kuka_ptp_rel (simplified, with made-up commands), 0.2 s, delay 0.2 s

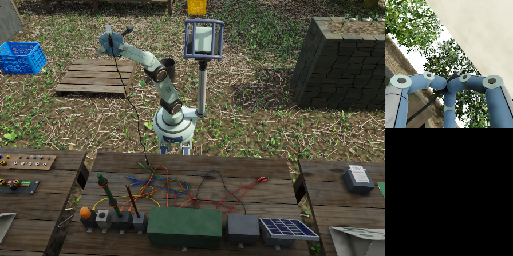R joints 45 5 34 105 46 0, 476 -113 920, 82 29 50, 4 -89 45, 7, tips 0 -13 132, 7 3 128, -11 8 133. Torso joints 155. Base. Camera 1263 189 1359, -67 -2 -74, -3 100 0

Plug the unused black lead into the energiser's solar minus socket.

GRIP(0.0)
